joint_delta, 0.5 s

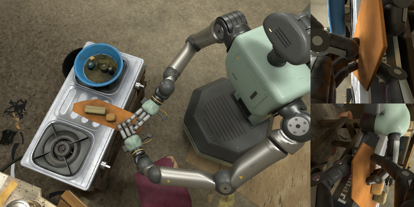R joints 0 29 -24 125 -12 -46 34, 574 -103 509, 82 36 -44, 40 18 90, 25, tips 0 -22 145, 23 101 131, 0 20 146, -23 102 130. L joints 54 15 -65 58 -38 34 34, 632 -137 503, 5 -99 -16, -1 16 -99, 0, tips 0 4 142, 23 -12 146, 0 -12 146, -23 -12 146. Torso joints 320. Camera 665 235 1703, -17 -32 -93, -91 42 2

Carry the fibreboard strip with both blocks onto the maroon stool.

R500500500500500500500486t500507500i500502498m500492500r500502499 L501501499500499498500500t500479486i500513495m500513494r500513494
